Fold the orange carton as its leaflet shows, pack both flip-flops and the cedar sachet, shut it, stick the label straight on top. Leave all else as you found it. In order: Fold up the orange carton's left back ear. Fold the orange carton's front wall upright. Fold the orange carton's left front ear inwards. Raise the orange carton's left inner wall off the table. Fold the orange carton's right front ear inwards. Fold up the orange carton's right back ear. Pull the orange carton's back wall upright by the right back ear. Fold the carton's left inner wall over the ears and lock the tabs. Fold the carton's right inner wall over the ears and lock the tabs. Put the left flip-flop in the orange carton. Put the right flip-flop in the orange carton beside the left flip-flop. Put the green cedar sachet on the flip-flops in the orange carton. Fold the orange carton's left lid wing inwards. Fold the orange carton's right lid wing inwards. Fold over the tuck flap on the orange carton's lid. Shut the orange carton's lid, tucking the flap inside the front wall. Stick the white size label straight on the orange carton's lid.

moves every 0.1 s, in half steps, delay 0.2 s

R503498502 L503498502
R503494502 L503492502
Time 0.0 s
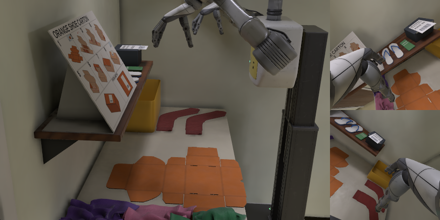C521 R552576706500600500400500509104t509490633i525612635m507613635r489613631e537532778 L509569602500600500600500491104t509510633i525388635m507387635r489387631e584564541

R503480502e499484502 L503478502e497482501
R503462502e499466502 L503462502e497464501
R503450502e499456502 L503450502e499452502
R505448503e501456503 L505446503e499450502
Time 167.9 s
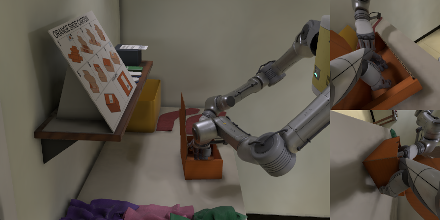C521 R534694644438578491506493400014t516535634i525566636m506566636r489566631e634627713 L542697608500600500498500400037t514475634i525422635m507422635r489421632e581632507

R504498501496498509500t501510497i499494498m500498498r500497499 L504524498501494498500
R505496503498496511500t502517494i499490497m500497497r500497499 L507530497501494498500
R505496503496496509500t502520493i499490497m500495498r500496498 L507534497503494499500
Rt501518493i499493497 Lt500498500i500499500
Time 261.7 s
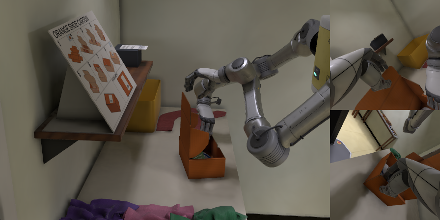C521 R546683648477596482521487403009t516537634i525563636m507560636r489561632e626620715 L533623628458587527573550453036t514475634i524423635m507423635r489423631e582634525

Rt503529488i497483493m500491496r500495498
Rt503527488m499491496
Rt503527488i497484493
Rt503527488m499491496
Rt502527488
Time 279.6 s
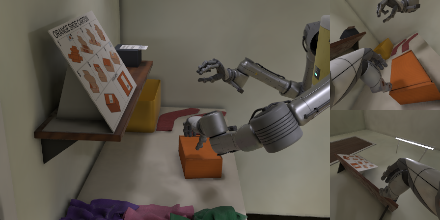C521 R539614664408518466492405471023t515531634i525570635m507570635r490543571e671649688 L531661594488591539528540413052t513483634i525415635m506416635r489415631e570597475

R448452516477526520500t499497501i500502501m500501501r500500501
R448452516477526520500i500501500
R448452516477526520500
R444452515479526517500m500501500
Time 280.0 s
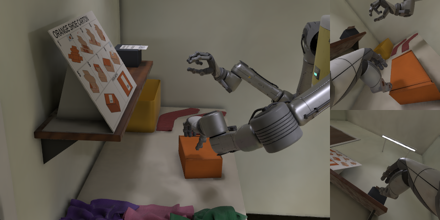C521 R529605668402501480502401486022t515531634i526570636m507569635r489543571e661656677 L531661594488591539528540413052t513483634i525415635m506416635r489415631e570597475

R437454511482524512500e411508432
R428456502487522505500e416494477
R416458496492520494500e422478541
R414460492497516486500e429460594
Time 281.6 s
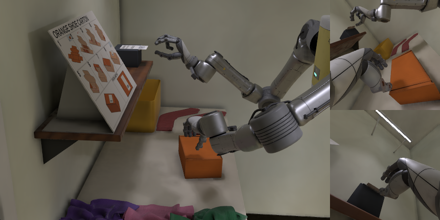C521 R494588671400499509500400500024t515530634i526570635m507571636r489543571e624649680 L532661594488591539528540413052t513483634i525415635m506416635r489415631e570597475

R464498500
R476498500
R484496502
R489496502
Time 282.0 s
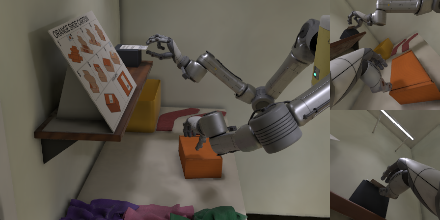C521 R484588671400499509501400500024t515530634i526570635m507571636r489543571e615648675 L531661594488591539528540413052t513483634i525415635m506416635r489415631e570597475

hold
R498498499
R501498498
hold
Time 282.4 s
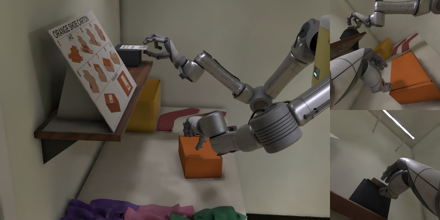C521 R482588672400499509501400500024t515530634i526570635m507571636r489543571e614647674 L531661594488591539528540413052t513483634i525415635m506416635r489415631e570597475

hold
hold
R504498501
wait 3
Rt501504500i500497500m500496500
Rt501506500i500496500m500495500
Ri500496500m500495500
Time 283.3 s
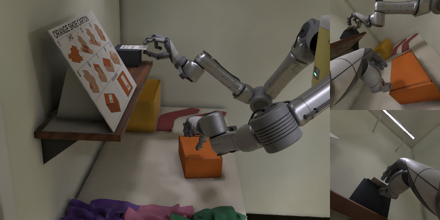C521 R482588672400500509500400500024t515530634i526570635m507571636r489543571e614648674 L531661594488591539528540413052t513483634i525415635m506416635r489415631e570597475

Rt501505500i500495500m500494500
Rt501505500i500496500m500494500
Ri500495500m500494500
Rt501505500i500495500m500494500
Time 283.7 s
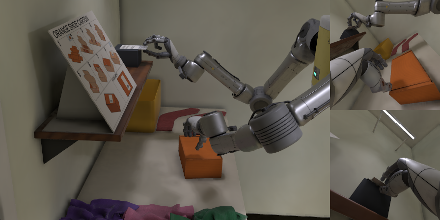C521 R482588672400500509500400500013t516536634i526566635m507565636r489543571e614648674 L531661594488591539528540413052t513483634i525415635m506416635r489415631e570597475

Rt501505500i500495500m500494500
Ri500495500
Rm500498499
Rt501510496i499496498m500494496r500500499
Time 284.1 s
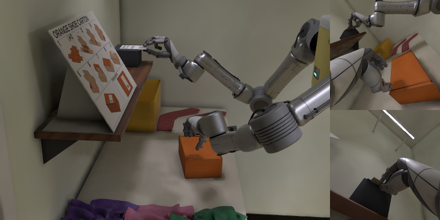C521 R482588672400500509500400500000t517542635i526559635m507557636r489543571e614648674 L531661594488591539528540413052t513483634i525415635m506416635r489415631e570597475

Rt502521491i497492496m499490494r500500497
Rt503527487i497489494m498486492
Rt503526488r500500497
R506496499t503526488i498489495m500486492r500500497
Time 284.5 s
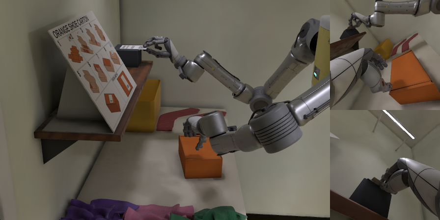C521 R482588672400500509500400500000t518544634i525557635m507556635r489543570e613648674 L531661594488591539528540413052t513483634i525415635m506416635r489415631e570597475

Rt502525488m504486492r500500497
Rt502526488r500500497
Rt502525488r500501497
Rt501525488r500501497
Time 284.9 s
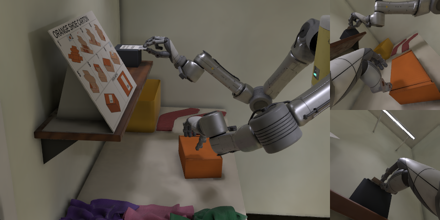C521 R482588672400500509500400499000t518545634i526556634m504556635r489543566e613647674 L531661594488591539528540413052t513483634i525415635m506416635r489415631e570597475

R507496497t502525488m496487493r500501497
R509492497t502525489r500501498
R512490496t502525488m498486492
R516488498t502525488m502486492r500502499
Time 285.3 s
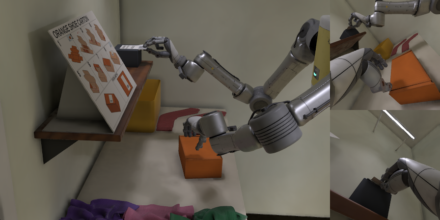C521 R482588672400500509500400500000t518545634i526556634m505556635r489545562e614647675 L531661594488591539528540413052t513483634i525415635m506416635r489415631e570597475

R516488498t501525488
R516484498t501525488
R518478498t501525488i496488495m497487493
R526472498t501525488e508486534
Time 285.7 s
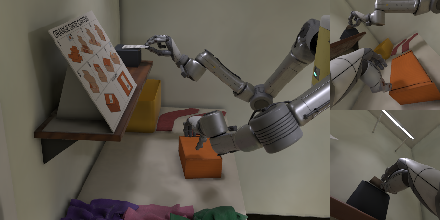C521 R484586671400499509500400500000t518545633i526557635m508555635r489546560e615646678 L532661594488591539528540413052t513483634i525415635m506416635r489415631e570597475

R529470496t501525488e508484534
R529472496t501525488e509484533
R522478496t501525488e506488523
Rt500524489i498486494e499494509
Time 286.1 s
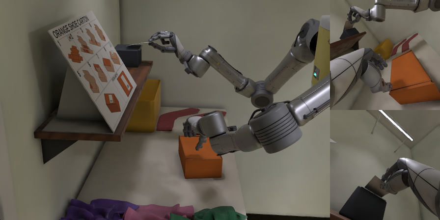C521 R489581671400500509500400500000t518545633i524558635m504554635r489547560e617644685 L531661594488591539528540413052t513483634i525415635m506416635r489415631e570597475

R504496498t500524489
Rt500524488
Rt500525488i497487494
R521494495499496497500t499525488
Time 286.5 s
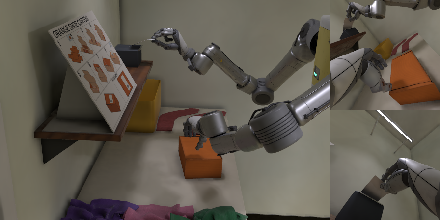C521 R491579671400500509500400500000t518545633i526557635m504554635r489547560e619642689 L531661594488591539528540413052t513483634i525415635m506416635r489415631e570597475

R549492488499488494500t499525488
R576494481501482491500t499525489e556466574
R591498477501480488500t499525489e569458580
R587508474501484488500t499525488e568460570
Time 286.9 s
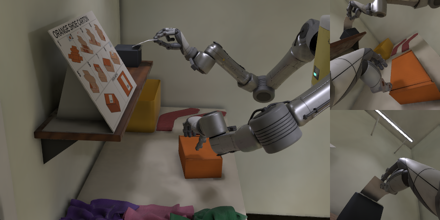C521 R497578669400503504498400500000t518545633i526557635m504554635r489547560e626638699 L531661594488591539528540413052t513483634i525415635m506416635r489415631e570597475

R574528476t499525488e563486535
R552556480501504498500t499525488e556536478
R532580485500518500500t498525488e551586414
R520596482501524503500t498525488
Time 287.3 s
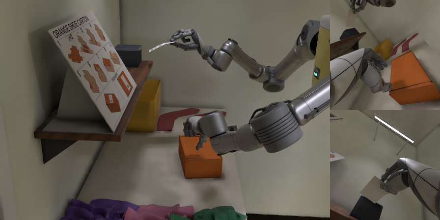C521 R512581665401509495491400499000t518545633i526557635m504554635r489547560e637633708 L532661594488591539528540413052t513483634i525415635m506416635r489415631e570597475

R520598475501524503500t498525488
R527590460500518500500t498525488
R536580450498510499500t498525488e559560345
R546572439499504497500t497525488e564540362
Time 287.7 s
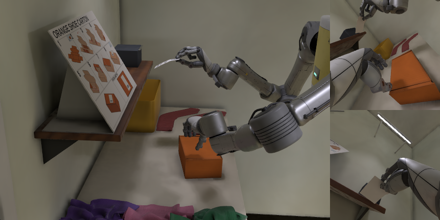C521 R517600661401508509492400500000t518545633i526557635m504554635r489547560e648652684 L531661594488591539528540413052t513483634i525415635m506416635r489415631e570597475

R553566429501498496500t497525488e567518412
R553562425499494494500t497525488e560500475
R555560426499494494500t497525488e553494507
R554562428501494496500t497525488e548492511
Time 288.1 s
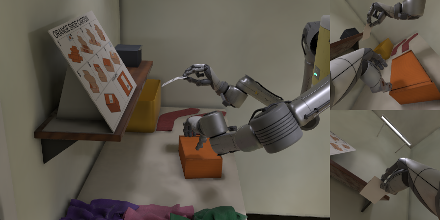C521 R528617647401510512490401501000t518545633i526557635m504554635r489547560e666661657 L532661594488591539528541413052t513483634i525415635m506416635r489415631e570597475

R554564428501494496500t497525488e544492506
R549568434500492493500t496525488e539492502
R545574448500490493500t496525488e533492512
R535582466500488493500t496525488e518488534
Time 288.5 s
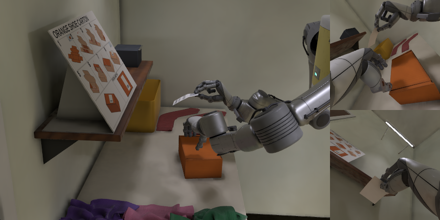C521 R537629633401513509487401501000t518545633i526557635m504554635r489547560e673659658 L531661594488591539528540413052t513483634i525415635m506416635r489415631e570597475

R527590485500486490500t496525489e503486553
R517590500500486490500t496525489i496487494
R513584506500486490500t496525489
R507560507500490493500t495525488
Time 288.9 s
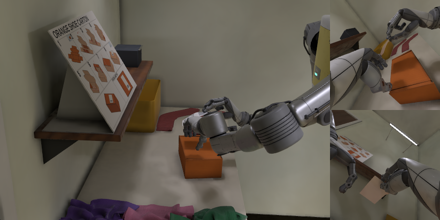C521 R545646625402519501481402500000t518545633i526557635m504554635r489547560e678657664 L531661594488591539528541413052t513483634i525415635m506416635r489415631e570597475

R505530503t495525488
Rt495525488
Rt495525488
Rt494525488
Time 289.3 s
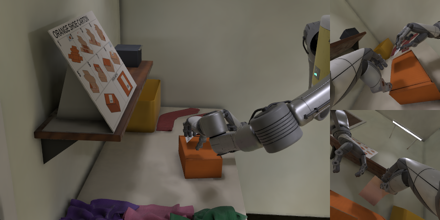C521 R546659625403524494476403499000t518545633i525557635m504554635r489547560e677655672 L531661594488591539528540413052t513483634i525415635m506416635r489415631e570597475

Rt494525488
Rt494525488
R500500500t494525488
Rt494525488
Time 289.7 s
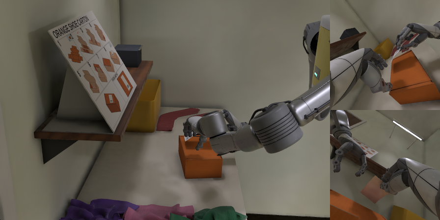C521 R546659625403524494476403499000t518545633i525557635m504554635r489547560e677655672 L531661594488591539528540413052t513483634i525415635m506416635r489415631e570597475

Rt493525488
R502498501t493525488
Rt493525488
R502500501t493525488 L501498506
R502510501500498500500t492525488 L494502537499490502500
R499520502t492525488 L488506571497480501500
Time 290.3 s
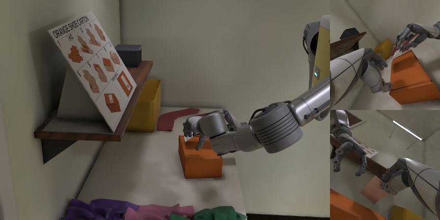C521 R546660625403524494476403499000t518545633i525557635m504554635r489547560e677655672 L531661594488591539528540413052t513483634i525415635m506416635r489415631e570597476

R497526505500498500500t492525488 L486508596496474499500
R497526505t492525488 L483508604496474499500e463512601
R501522503501498498500t491525488 L484510591497482501500e473514593
R504518501501500496500t491525488 L488512574499490502500e483516578
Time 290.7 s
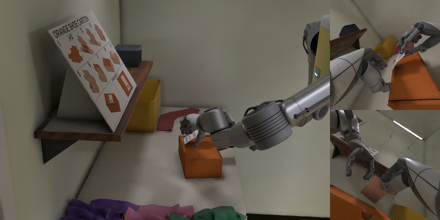C521 R545664626403524493476403498000t518545633i525557635m504554635r489547560e674655674 L528663609484592535540539417052t513483634i525415635m506416635r489415631e564600492

R506514499501500496500t491525488 L493514560
R505510496501500496500t491525488 L495514554
R504506498t491525488 L495514547
Rt491525488 L496516538
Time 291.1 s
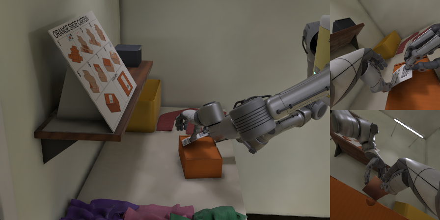C521 R546668626404526492474404498000t518545633i525557635m504554635r489547560e674655674 L526666624481593533546538419052t513483634i525415635m506416635r489415631e562603506

Rt491525488 L497516522
R501498498t491525488 L500516507
Rt491525488 L501516498
Rt491525489 L502516497
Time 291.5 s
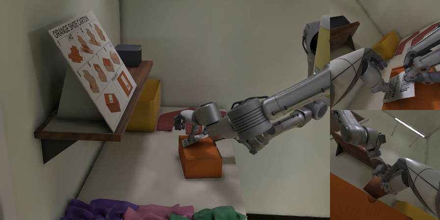C521 R546669626404527492473404498000t518545633i525557635m504554635r489547560e675655674 L525670631481593533545538419052t513483634i525415635m506416635r489415631e562606512

Rt491525489 L502514497
Rt491525488 L503514499
Rt491525488 L503512499t500501501
Rt491525488
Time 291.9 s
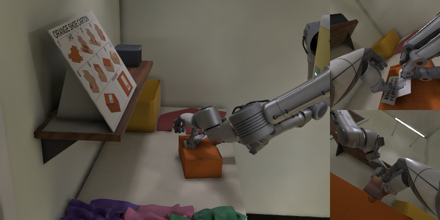C521 R546669626404527492473404498000t518544633i525556634m504554635r489547560e674655674 L524673631481593533546538419051t513482633i525415635m506416635r489415631e564610512

Rt491525488i498488495 Lt499503501
Rt491525488 Lt499504501
Rt496519492i498491496m501490494 Lt499505501
Rt497507498i499497499m501497499
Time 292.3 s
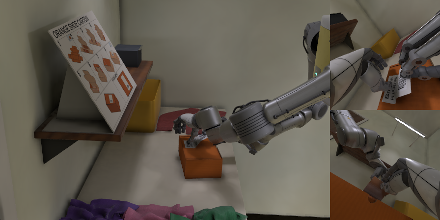C521 R546669626404527492473404498000t518544633i525556634m504554635r489547560e674655674 L525673631481593532546537419049t514480634i525415635m506416635r489415631e564609513

Rt500499500i499500500m500501500 Lt499506501
Ri499501500
Ri499501500m499501500 Lt499507501
Rt500499500i500502500m500501500
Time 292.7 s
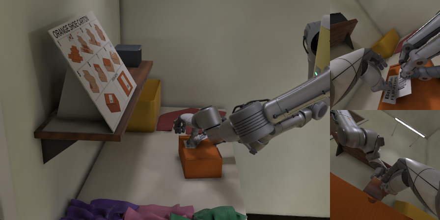C521 R546669626404527492473404498000t517543634i525556635m504555635r489547560e674655674 L525673631481593532546537419049t514480634i525415635m506416635r489415631e563609513

Rt500497500i500503500m500503500 Lt499508500
Rt499493500i501506500m500508500r500499503 Lt499508500
Rt499492500i501506500m501508500r500499506 Lt499509500
Rt499491501m502506500r500499506
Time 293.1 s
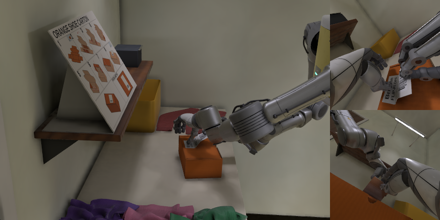C521 R546669626404527492473404498000t517542633i524558635m504557635r489547560e674655674 L525673631481593532546537419049t513481634i525415635m506416635r489415631e563609513

Rt499493501i500503501r500499506 Lt498509501
Rt499495501m502501500r500498505 Lt498510501
Rm501501500r500498504
hold
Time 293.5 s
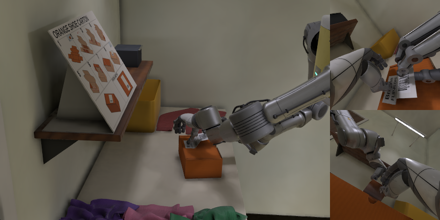C521 R546669626404527492473404498015t516533634i525565635m506565635r489545567e674655674 L525673631481593532546537419050t513481634i525415635m506416635r489415631e563609513

Rt500500501 L501510498t498510500
hold
R509498501t500501500
R519498501t500501500 Lt498511500
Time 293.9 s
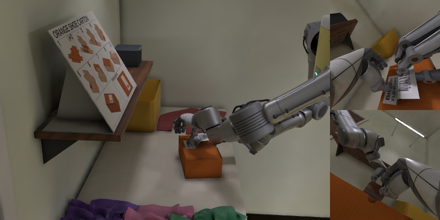C521 R546669626404527492473404498018t515532635i525566636m507566635r489543571e674655674 L525673631481593532546537419050t513482634i525415635m506416635r489415631e563609513

R525498502t500502500 Lt498511501
R528498502e517492511
R537494506t500503500e525486517
R548492511e535482519 L502508497
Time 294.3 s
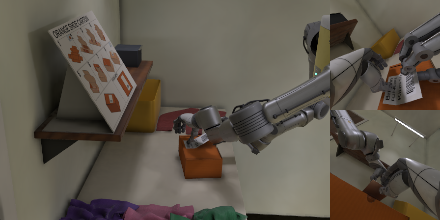C521 R549668626404527492473404498017t516533635i525566636m507566635r489543571e677654674 L525673631481593532546537419051t513482634i525415635m506416635r489415631e563609513

R554490517e544476525 L507500497t498511500
R554486527501498498500 L513490499
R547476551502492494500 L533484501
R539468577502488489500 L549486502t499503500
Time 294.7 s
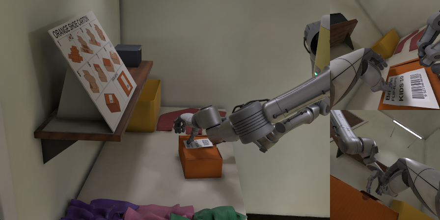C521 R558667629404528492473404498014t516535635i525566636m507566635r489543571e684650678 L525673631481593532546537419052t513483635i525415635m506416635r489415631e563609513

R533464595503484485500e530418602 L547494503t501494500e502504494
R528462601504482483500e520402610 L533504501t501491500
R524462603504482483500e510390610 L519512501
R524462601504482483500e501380602 L510516500
